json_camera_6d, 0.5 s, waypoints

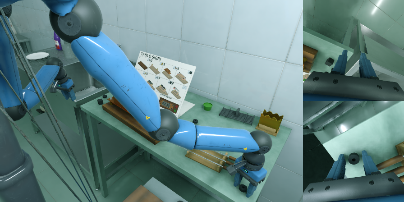R 343 324 803, 0 86 51, -54 -43 72, 44. L -459 -20 1218, 9 71 69, -92 -20 33, 33. Base. Camera 704, 0 -86 -51
{"right": {"position": [0.343, 0.324, 0.803], "rotation": [-0.843, 0.272, -0.465, -0.539, -0.431, 0.724], "gripper": 0.044}, "left": {"position": [-0.459, -0.020, 1.218], "rotation": [-0.371, 0.671, -0.642, -0.924, -0.198, 0.327], "gripper": 0.033}, "base": [0.000, 0.000, 0.000]}

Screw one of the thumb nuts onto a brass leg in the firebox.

{"right": {"position": [0.343, 0.324, 0.803], "rotation": [-0.842, 0.274, -0.464, -0.539, -0.430, 0.724], "gripper": 0.015}, "left": {"position": [-0.459, -0.020, 1.218], "rotation": [-0.371, 0.672, -0.642, -0.924, -0.198, 0.327], "gripper": 0.033}, "base": [0.000, 0.000, 0.000]}
